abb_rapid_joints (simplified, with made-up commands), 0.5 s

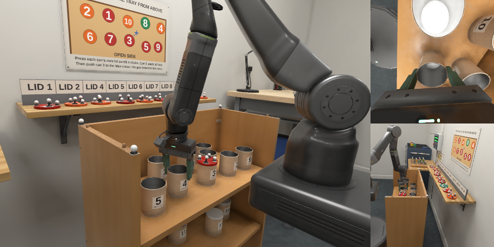R joints -31 52 114 -27 17 130, 420 117 73, 4 -13 -99, 95 30 0, 70. Torso joints 386. Base. Camera -37 589 390, 66 -72 -22, -73 -68 4
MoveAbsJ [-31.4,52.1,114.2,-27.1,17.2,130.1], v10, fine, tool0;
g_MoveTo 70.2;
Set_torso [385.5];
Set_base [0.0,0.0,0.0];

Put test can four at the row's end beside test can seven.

MoveAbsJ [-24.4,42.8,110.4,-16.7,28.7,111.8], v200, fine, tool0;
g_MoveTo 62.5;
Set_base [0.0,0.2,0.0];
